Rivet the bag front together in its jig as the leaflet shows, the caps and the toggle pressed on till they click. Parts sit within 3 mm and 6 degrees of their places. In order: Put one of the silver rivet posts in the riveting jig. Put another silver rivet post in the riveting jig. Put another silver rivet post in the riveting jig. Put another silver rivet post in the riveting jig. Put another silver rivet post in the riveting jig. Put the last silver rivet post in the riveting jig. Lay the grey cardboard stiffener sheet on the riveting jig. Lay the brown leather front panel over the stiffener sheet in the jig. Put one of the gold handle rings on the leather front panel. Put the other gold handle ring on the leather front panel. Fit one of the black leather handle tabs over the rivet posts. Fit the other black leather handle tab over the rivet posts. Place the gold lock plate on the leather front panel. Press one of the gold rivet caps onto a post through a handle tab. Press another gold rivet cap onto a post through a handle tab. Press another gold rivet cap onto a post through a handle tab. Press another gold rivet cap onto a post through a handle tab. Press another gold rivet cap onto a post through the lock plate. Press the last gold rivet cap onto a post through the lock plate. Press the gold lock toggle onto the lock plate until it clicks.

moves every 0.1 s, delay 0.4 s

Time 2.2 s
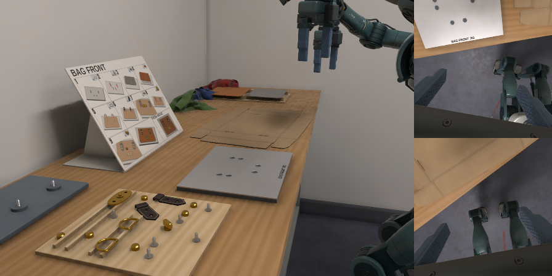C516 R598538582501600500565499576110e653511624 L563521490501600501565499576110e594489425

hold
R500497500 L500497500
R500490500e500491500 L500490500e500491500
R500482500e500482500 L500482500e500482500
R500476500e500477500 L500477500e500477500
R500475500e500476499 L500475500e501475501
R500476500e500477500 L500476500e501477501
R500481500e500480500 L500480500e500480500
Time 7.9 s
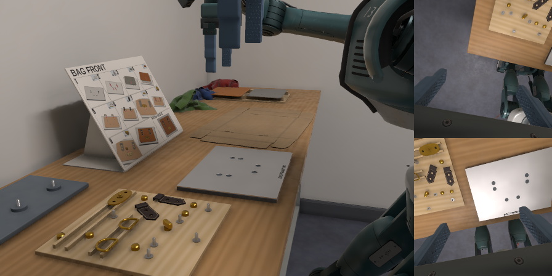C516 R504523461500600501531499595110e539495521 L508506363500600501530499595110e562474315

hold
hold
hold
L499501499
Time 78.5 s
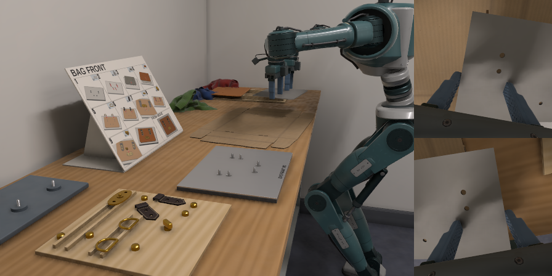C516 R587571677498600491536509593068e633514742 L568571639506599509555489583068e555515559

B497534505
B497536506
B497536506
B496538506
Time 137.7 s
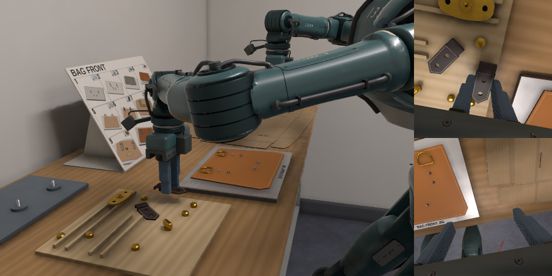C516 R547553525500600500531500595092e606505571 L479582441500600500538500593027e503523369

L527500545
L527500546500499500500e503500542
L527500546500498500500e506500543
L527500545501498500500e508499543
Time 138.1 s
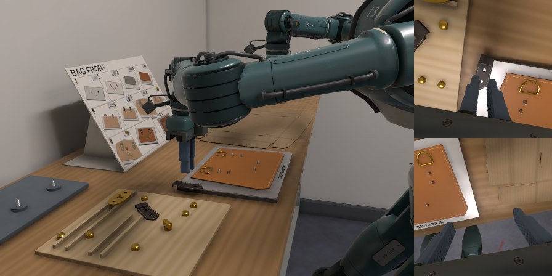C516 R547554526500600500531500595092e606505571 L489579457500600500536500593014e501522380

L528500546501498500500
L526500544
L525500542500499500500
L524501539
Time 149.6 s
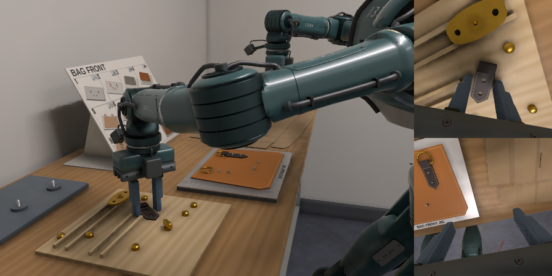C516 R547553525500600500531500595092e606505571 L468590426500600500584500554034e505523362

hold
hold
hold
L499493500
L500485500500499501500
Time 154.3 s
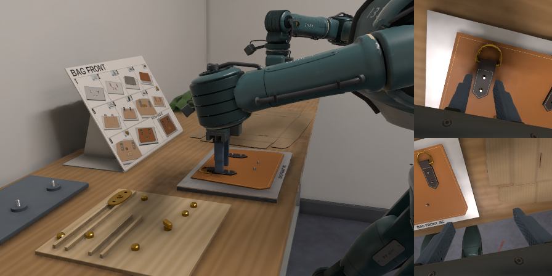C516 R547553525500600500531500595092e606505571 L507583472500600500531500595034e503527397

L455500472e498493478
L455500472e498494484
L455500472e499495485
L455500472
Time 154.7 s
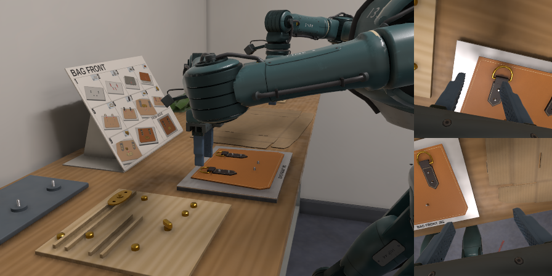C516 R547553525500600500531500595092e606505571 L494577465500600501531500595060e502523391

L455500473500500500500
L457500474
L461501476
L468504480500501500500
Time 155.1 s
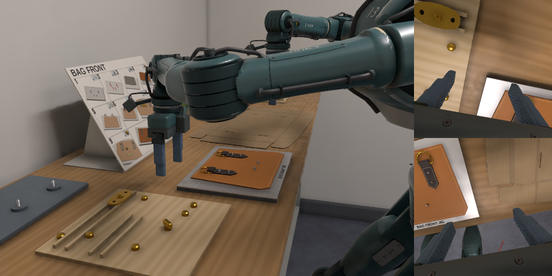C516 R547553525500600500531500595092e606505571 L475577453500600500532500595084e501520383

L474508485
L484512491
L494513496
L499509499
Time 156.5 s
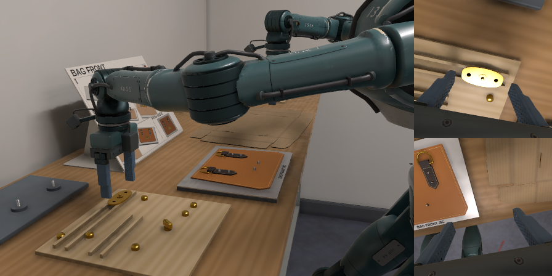C516 R547553525500600500531500595092e606505571 L451583440500600501532500595084e501522383

hold
hold
L500501499499500500473
hold
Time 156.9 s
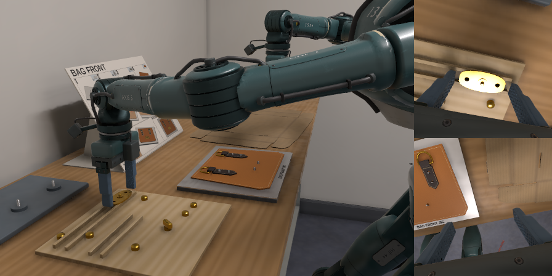C516 R547553525500600500531500595092e606505571 L451587440500600500532499595084e501524384

L500501499
L500501499
hold
hold
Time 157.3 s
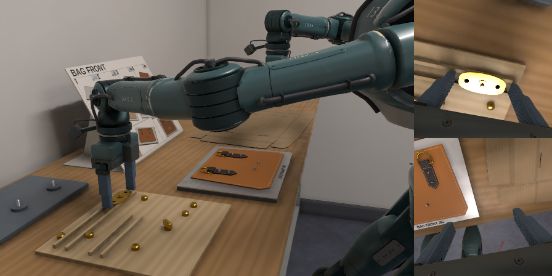C516 R547553525500600500531500595092e606505571 L451588440500600500533500595081e501524384

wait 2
L500493500
L501485500
L508477505e498487493
L517477510
L530485517
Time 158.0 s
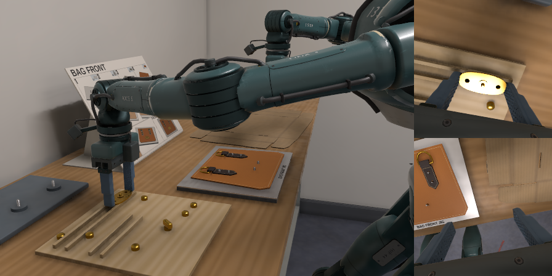C516 R547553525500600500531500595092e606505571 L451588440500600500533500595070e501524384

L540494523
L546499526500499500500
L547499527
L547500527e500502508
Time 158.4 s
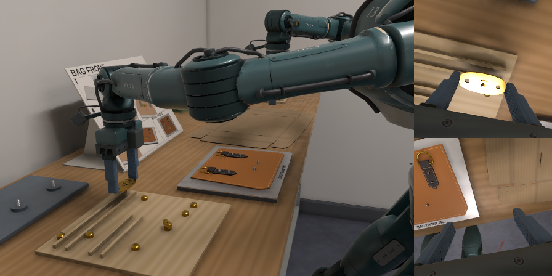C516 R547553525500600500531500595092e606505571 L455580441500600500532500595070e501520382

L546500526e500500510
L547500526
L546499526
L546500526
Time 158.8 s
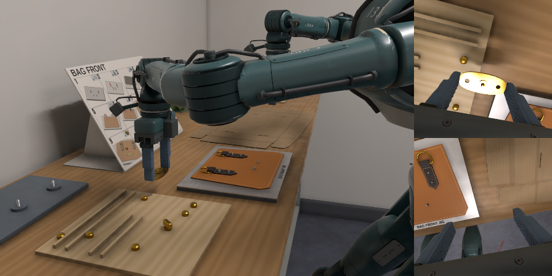C516 R547553525500600500531500595092e606505571 L473579452500600500532501595070e501521381

L546500526501500500500
L547501526
L547500525
L543500524
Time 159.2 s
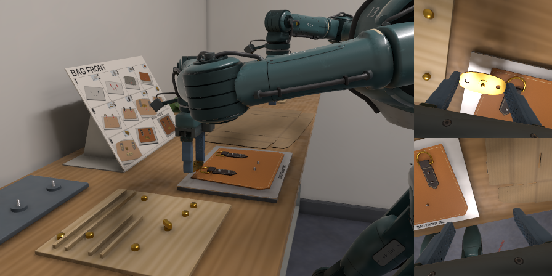C516 R547553525500600500531500595092e606505571 L493578462500600500532500595070e501522387

L541500523
L535503520e508502527
L528507515
L517511509
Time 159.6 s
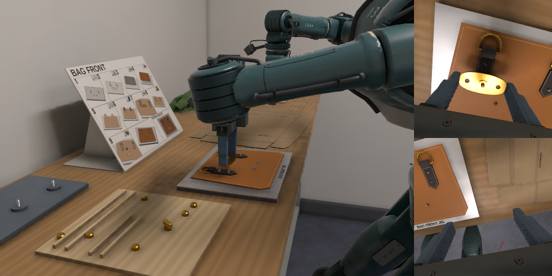C516 R547553525500600500531500595092e606505571 L513579473500600500532500595070e503525398

L507513504
L501509502
hold
hold
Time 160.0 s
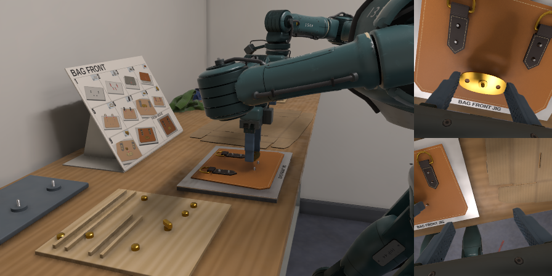C516 R547553525500600500531500595092e606505571 L528580481500600500532500595070e506526409

hold
L499501500
L498503500
L499505500
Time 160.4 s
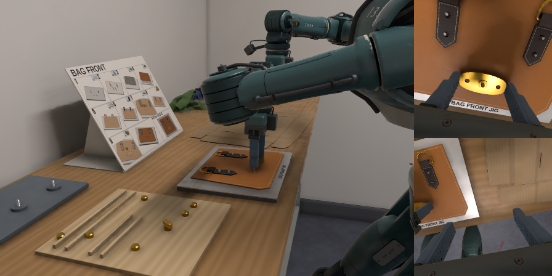C516 R547553525500600500531500595092e606505571 L530584482500600500532500595070e507529410

L500505500
L500506500
L500506500
hold
hold
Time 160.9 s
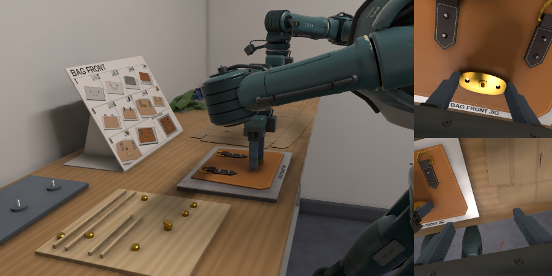C516 R547553525500600500531500595092e606505571 L530585482500600500532500595070e507529410

hold
hold
L500501500500501500514
L500501500500501500507
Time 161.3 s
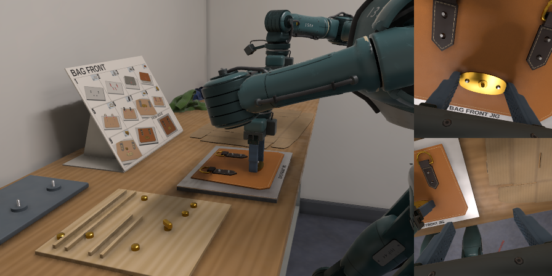C516 R547553525500600500531500595092e606505571 L530587482500600500532500595070e508530410

L500501500500500500500
hold
L500497501
L500490501
L497482498
L494476492
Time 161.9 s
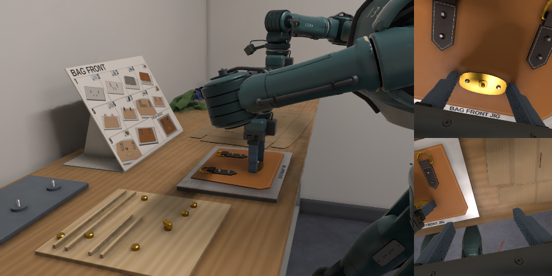C516 R547553525500600500531500595092e606505571 L530587482500600500532500595077e508530410

L486478482500500500460
L477487470500500500460
L470495461500500500460e488492456
L469500459500500500462
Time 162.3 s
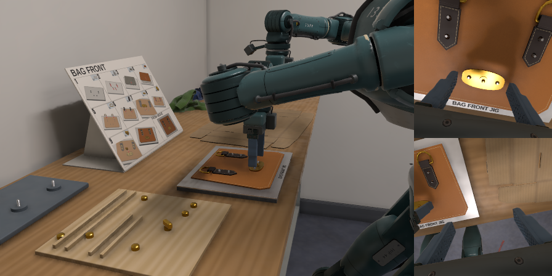C516 R547554526500600500531500595092e606505571 L529582482500600500532500595077e507528410

L468501459
L468500459
L467500458
L468500459499499500500
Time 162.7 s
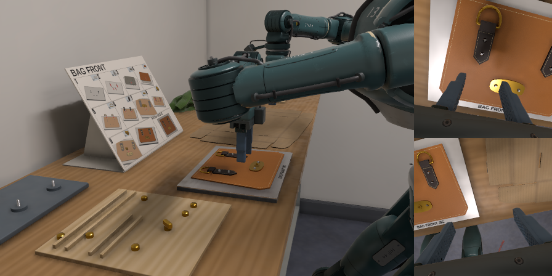C516 R547554525500600500531500595092e606505571 L519577469500600501532499595049e503525397

L470500461
L472500463
L475503467e506493471
L479506473
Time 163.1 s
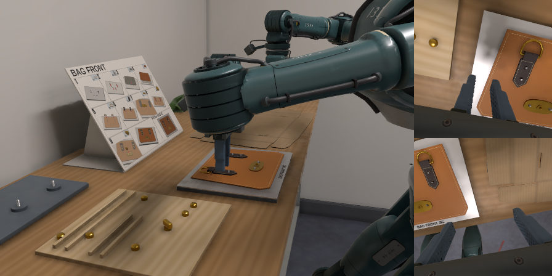C516 R547553525500600500531500595092e606505571 L505577451500600501532499595024e502523378

L485510482
L493513491
L498511497
L500506499
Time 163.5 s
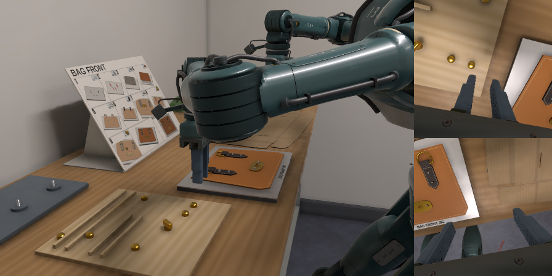C516 R547553525500600500531500595092e606505571 L494578436500600500531500595024e504521363

hold
hold
hold
L501507500
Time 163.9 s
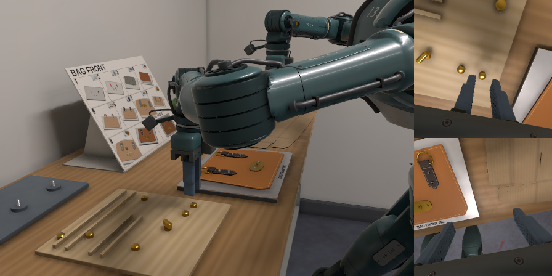C516 R547553525500600500531500595092e606505571 L491582433500600500531500595024e505522359

L501514499
L501516499
L501513500
L500509501
L500507500
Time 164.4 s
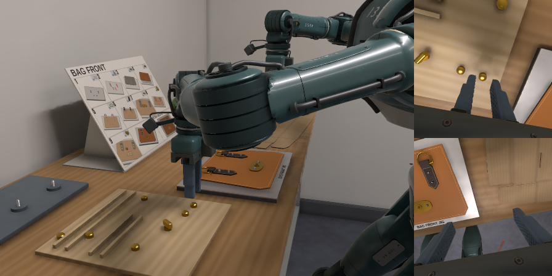C516 R547553525500600500531500595092e606505571 L491584433500600500531500595024e506523359

L500504500
hold
hold
L500500500500500500476
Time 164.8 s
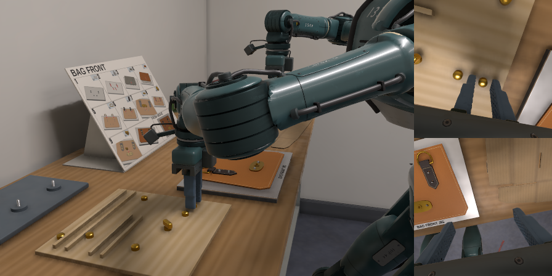C516 R547553525500600500531500595092e606505571 L491589433500600500531500595024e506526359

hold
hold
hold
hold
hold
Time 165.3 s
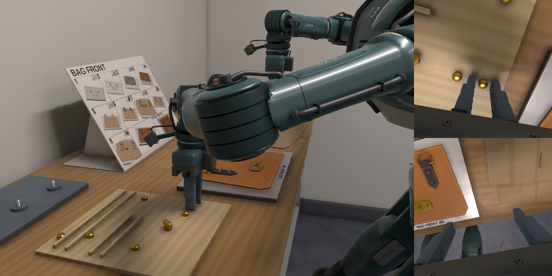C516 R547553525500600500531500595092e606505571 L491590433500600500531500595019e506526359

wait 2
L500492500
L501483501
L502474506
L504473513
L509480528
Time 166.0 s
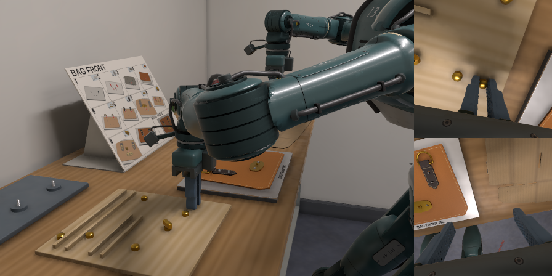C516 R547553525500600500531500595092e606505571 L491590433500600500531500595013e506526359

L514491542e490499537
L517498549e491500546
L517500551e494501548
L517499550
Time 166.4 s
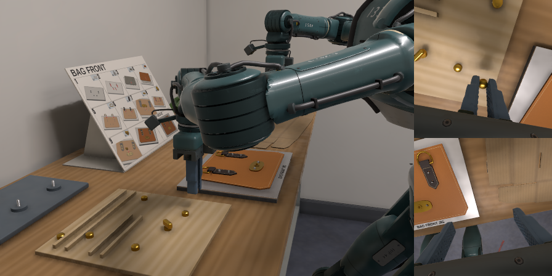C516 R547553525500600500531500595092e606505571 L492581435500600500531500595013e505523361

L517500550
L517500551
L517500550
L517500549501500500500
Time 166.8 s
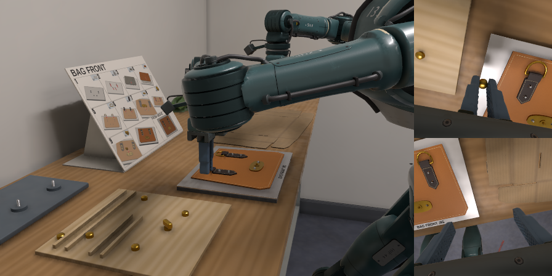C516 R547553525500600500531500595092e606505571 L499578454500600500531501595013e501523379

L517500549e514498548
L517500547e516495546
L515500544
L513503537
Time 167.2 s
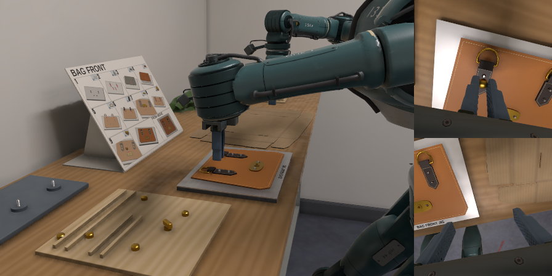C516 R547553525500600500531500595092e606505571 L506578476500600499531501595013e503524401

L510506530
L506510517
L503512508
L500509502
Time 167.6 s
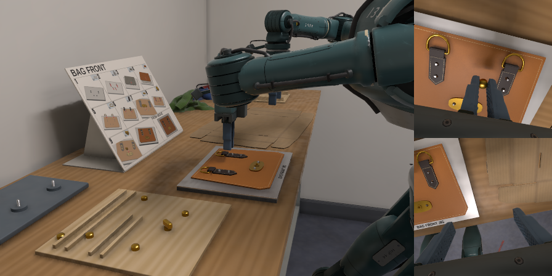C516 R547554525500600500531500595092e606505571 L513578495500600500531500595013e510523420

hold
hold
hold
L499503500
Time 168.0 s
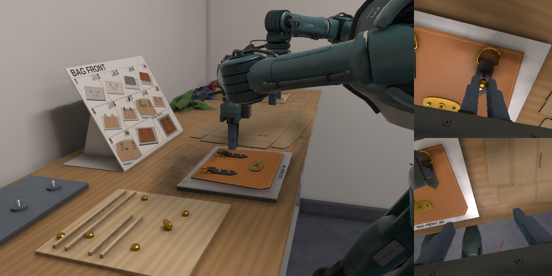C516 R547553525500600500531500595092e606505571 L516582504500600500531500595013e516524429

L498506500
L499508500
L499507500
L500506500
L500506500
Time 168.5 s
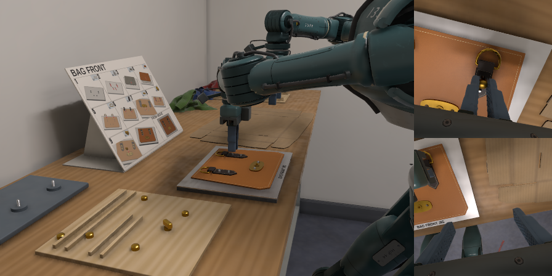C516 R547553525500600500531500595092e606505571 L516583504500600500531500595013e516525429

hold
hold
L500503500
L500501500500500499514
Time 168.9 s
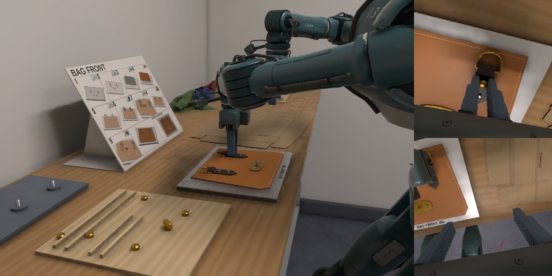C516 R547553525500600500531500595092e606505571 L516586504500600500531500595013e517526429

L500501500500500500507
hold
L500500499
L500499499
L500493500
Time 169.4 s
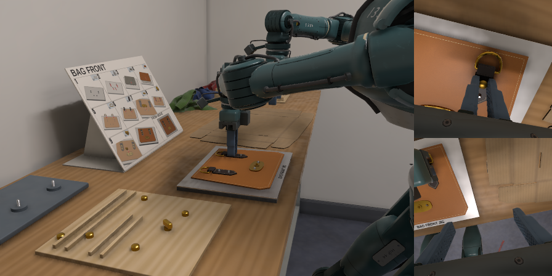C516 R547554525500600500531500595092e606505571 L516586504500600500531500595014e517526429

L499486499
L494480493
L486478484500500500504
L477485472e481491473
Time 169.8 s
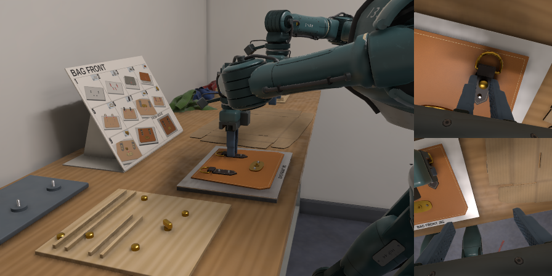C516 R547553525500600500531500595092e606505571 L516586504500600500531500595020e516526429

L469494463e479494464
L465500457e480497459
L466501457
L466500458
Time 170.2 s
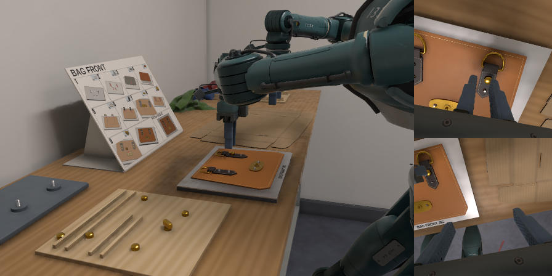C516 R547553526500600500531500595092e606505571 L513579501499600500531500595023e513523425

L465500458
L465500457
L466501456
L466500457
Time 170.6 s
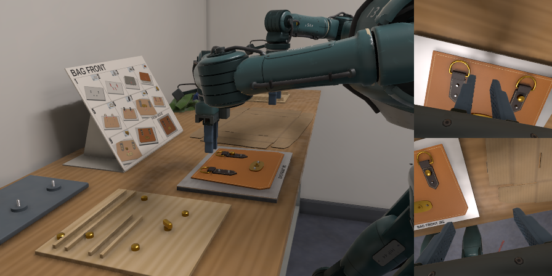C516 R547553525500600500531500595092e606505571 L499577484499600501531500595024e505522409

L466500458e497495470
L467500459e498494473
L468501461
L474504468
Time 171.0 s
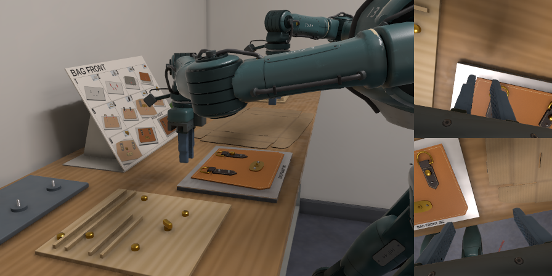C516 R547553525500600500531500595092e606505571 L484577466500600501531500595024e501522392

L480507475
L488511485
L494513493
L499510498
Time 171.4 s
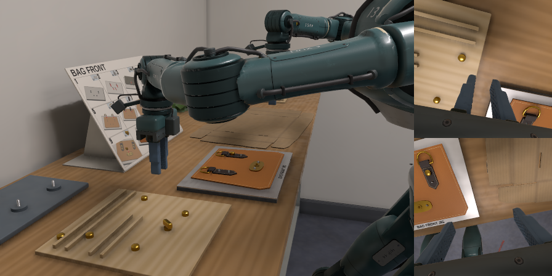C516 R547553525500600500531500595092e606505571 L470577449500600501531500595024e501520380

hold
hold
hold
L499507501
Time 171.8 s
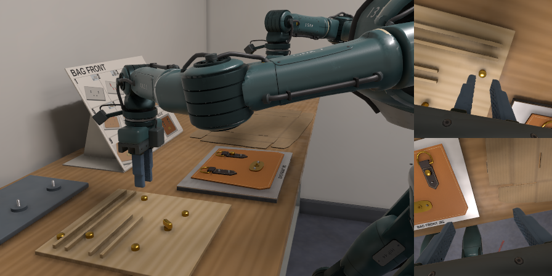C516 R547553525500600500531500595092e606505571 L464582442500600501531500595024e501522376

L500513501500500499500
L500515500
L500512500
L500509500
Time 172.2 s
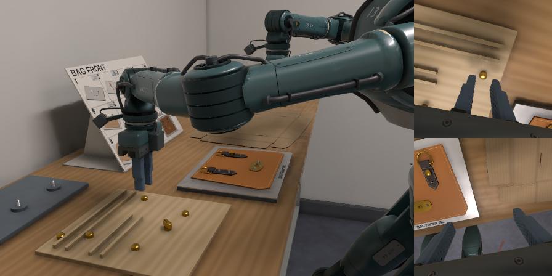C516 R547553525500600500531500595092e606505571 L464583442499600500531500595024e502522376

L500507500
hold
hold
L501500500500500500476
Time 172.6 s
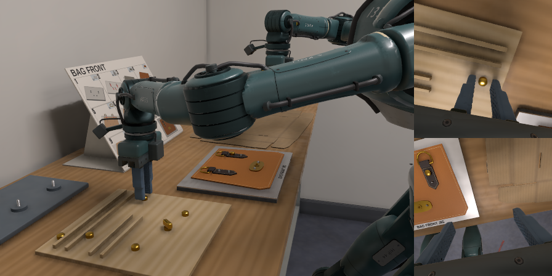C516 R547553525500600500531500595092e606505571 L464588442500600500531500595024e502525377

hold
L500500500
hold
hold
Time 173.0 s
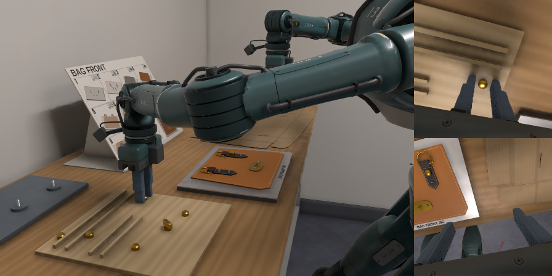C516 R547553525500600500531500595092e606505571 L464590442500600500531500595024e502526377

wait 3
L500492500
L501484500
L504475503e497486498
L509472508
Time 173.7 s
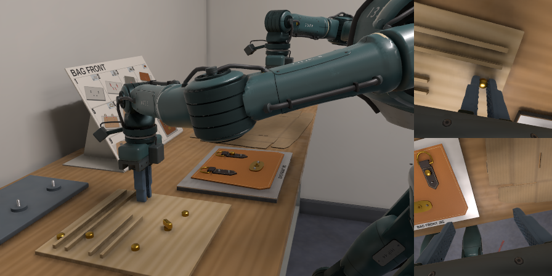C516 R547553525500600500531500595092e606505571 L464590442500600500531500595013e502526377

L521479518
L534490527
L541497532
L541499532500500500500
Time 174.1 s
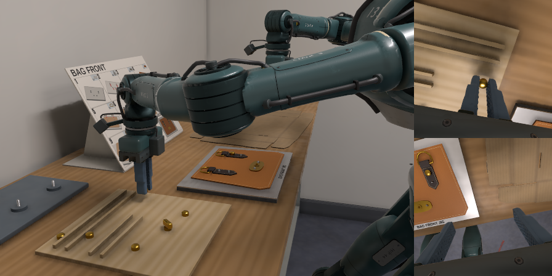C516 R547553525500600500531500595092e606505571 L465584442500600500531499595013e502523376

L540500531
L541501532e501502522
L539501530e501500524
L536500528
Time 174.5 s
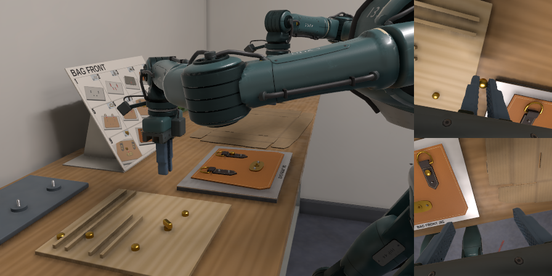C516 R547553525500600500531500595092e606505571 L477578452500600500531500595013e501521380

L530503523
L524506519
L514511511
L506512505
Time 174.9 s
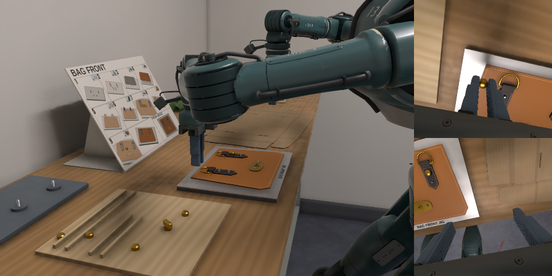C516 R547553525500600500531500595092e606505571 L495578465500600500531500595013e501522390

L502509501
hold
hold
hold
